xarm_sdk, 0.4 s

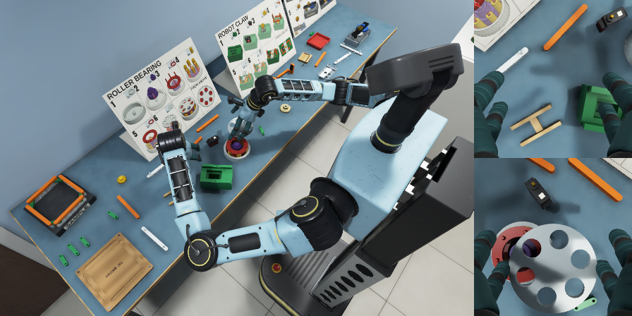R 531 -33 102, 36 26 -90, 60 -80 1, 112, tips 19 -65 131, 19 64 131, -19 54 130, -19 -55 130. L 571 212 131, 30 -27 -91, -68 -74 0, 98, tips 19 57 131, 19 -57 131, -19 -59 131, -19 59 131. Base. Camera 40 538 1030, 35 -41 -84, -76 -65 0
right.set_servo_cartesian([531.1, -32.7, 102.2, 179.6, -26.2, 36.8])
right.set_gripper_position(850)
right.move_thumb(18.6, -64.6, 130.7)
right.move_index(18.6, 64.0, 131.0)
right.move_middle(-18.6, 54.5, 130.5)
right.move_ring(-18.6, -54.8, 130.5)
left.set_servo_cartesian([570.8, 212.2, 130.7, -179.8, -24.1, -42.8])
left.set_gripper_position(745)
left.move_thumb(18.6, 57.3, 130.9)
left.move_index(18.6, -56.9, 131.2)
left.move_middle(-18.6, -59.0, 131.1)
left.move_ring(-18.6, 59.4, 131.3)
base.move(0.0, 0.0, 0.0)

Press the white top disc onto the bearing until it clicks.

right.set_servo_cartesian([497.0, 6.1, 85.0, 180.0, -26.2, 33.6])
right.set_gripper_position(849)
right.move_index(18.6, 64.3, 130.9)
right.move_middle(-18.6, 42.7, 132.1)
right.move_ring(-18.6, -43.1, 132.1)
left.set_servo_cartesian([570.7, 212.4, 130.6, -179.7, -24.1, -42.8])
left.move_index(18.6, -56.7, 130.9)
left.move_middle(-18.6, -58.4, 131.2)
left.move_ring(-18.6, 59.5, 131.4)
base.move(0.0, -0.2, 0.0)
